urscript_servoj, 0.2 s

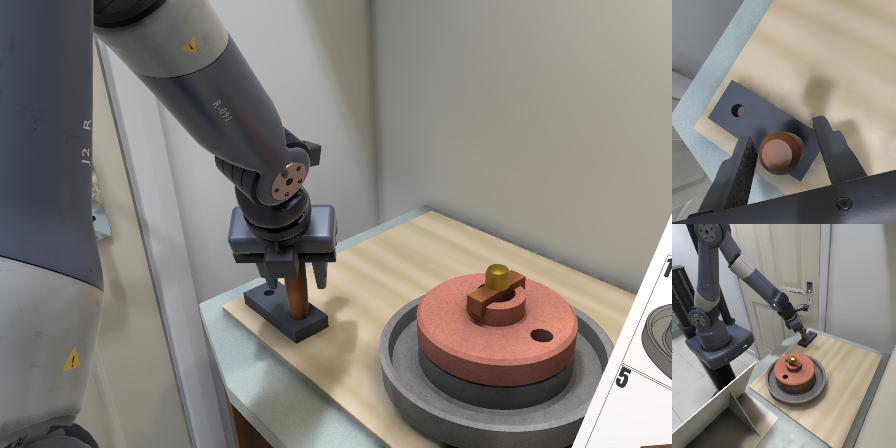R joints -35 33 107 34 14 135, 429 295 82, 30 38 -87, 76 -65 -2, 49. Torso joints 528. Base. Camera 101 -286 486, 50 74 -45, 81 -59 -7
servoj([-0.6091, 0.5772, 1.8668, 0.5896, 0.2482, 2.3508])
rq_move(141)
set_torso([0.528])
set_base([0.000, 0.000, 0.0000])

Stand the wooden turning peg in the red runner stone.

servoj([-0.6118, 0.5763, 1.8661, 0.5786, 0.2492, 2.3640])
rq_move(234)
